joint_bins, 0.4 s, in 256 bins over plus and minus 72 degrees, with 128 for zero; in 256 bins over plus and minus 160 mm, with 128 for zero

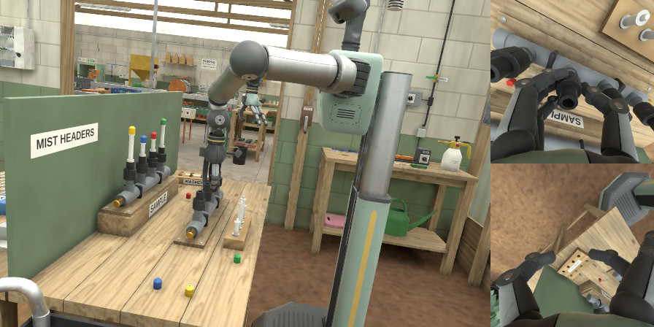R joints 133 69 -131 117 -84 12 -8, 436 -400 283, 1 0 -100, -78 62 0, 47, tips 0 -33 129, 23 103 129, 0 31 130, -23 103 129. L joints 94 39 -115 109 -68 -4 89, 469 197 117, -1 0 -100, -35 94 0, 30, tips 0 20 143, 23 -15 144, 0 -28 147, -23 -11 143. Torso joints 817. Base. Camera 238 1387 483, 10 -97 -22, -98 -13 12

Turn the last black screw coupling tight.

128 128 128 128 128 128 128 95 128 128 128 128 128 128 128 128 128 128 128 128 133 125 120 127 134 131 51 31 128 131 131 128 126 130 128 126 129 128 126 129 129 128 128 128
